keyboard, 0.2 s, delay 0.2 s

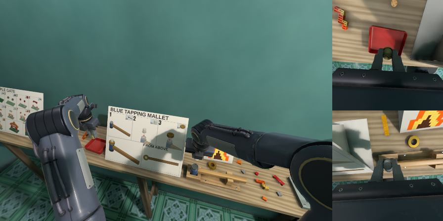R 143 553 386, 7 97 25, 97 0 -24, 19. L -411 580 539, 0 100 0, 97 0 -25, 19. Base. Camera 680, 0 60 80, 100 0 0

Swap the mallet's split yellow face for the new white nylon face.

R> a3 f10 s10 x19 L> x18
